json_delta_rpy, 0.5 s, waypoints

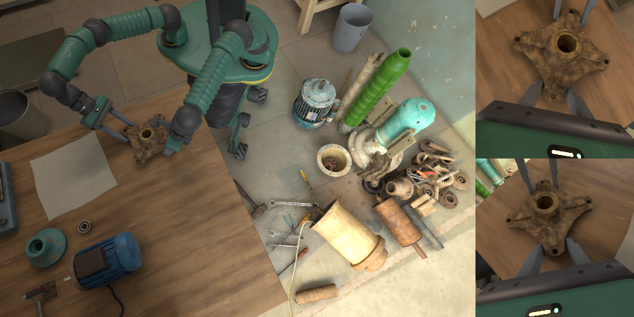R 603 -118 819, -2 60 -80, 100 4 1, 51. L 597 50 818, 2 -42 -91, -100 -4 0, 54. Base. Camera 897 405 1687, -35 -12 -93, -33 94 0

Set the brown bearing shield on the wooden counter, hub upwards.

{"right": {"position": {"x": 0.1, "y": -2.7, "z": -1.5}, "rotation": {"roll": 0.0, "pitch": -0.2, "yaw": 0.1}, "grip": 0.38}, "left": {"position": {"x": -0.6, "y": 3.2, "z": -1.4}, "rotation": {"roll": 0.1, "pitch": 0.0, "yaw": 0.1}, "grip": 0.40}, "base": {"forward": 0.3, "left": 0.4, "turn_left": 0.0}}
